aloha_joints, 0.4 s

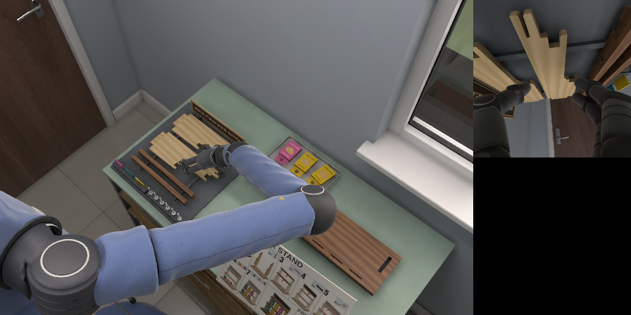R joints 71 37 -113 95 -19 1 -18, 730 -4 80, 12 65 -75, -93 33 13, 79, tips 0 -51 176, 15 50 178, -15 50 178. Torso joints 902. Base. Camera 18 -694 1620, 43 31 -85, 52 -85 -4
[1.246, 0.651, -1.970, 1.665, -0.338, 0.020, -0.306, 0.52, 0.000, -0.051, 0.176, 0.015, 0.050, 0.178, -0.015, 0.050, 0.178, 0.902, 0.000, 0.000, 0.000]

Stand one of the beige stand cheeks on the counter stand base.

[1.222, 0.645, -1.971, 1.642, -0.316, 0.024, -0.326, 0.52, 0.000, -0.052, 0.176, 0.015, 0.051, 0.178, -0.015, 0.051, 0.178, 0.902, 0.000, 0.000, 0.000]
